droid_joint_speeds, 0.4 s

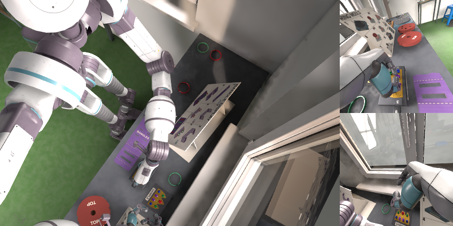R joints -6 126 -44 118 77 36 73, 462 -496 306, 19 68 -71, 97 -26 0, 12, tips 24 35 133, 26 81 135, 9 54 93. L joints 44 -1 -72 91 51 -68 -11, 336 -366 54, -24 0 -97, -1 100 0, 0, tips 24 -43 133, 27 -69 136, 9 -55 85. Torso joints 548. Camera 513 -391 1420, -9 26 -96, 96 29 -1

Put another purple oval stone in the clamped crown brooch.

[0.00, 0.00, 0.00, 0.00, 0.00, 0.00, 0.00, 0.90, 0.000, 0.000, 0.000, 0.000, 0.000, 0.000, 0.000, 0.000, 0.000, -0.01, 0.00, 0.00, -0.01, 0.00, 0.01, -0.01, 1.00, 0.000, 0.000, 0.000, -0.001, -0.003, 0.003, 0.000, 0.000, 0.000, 0.000]
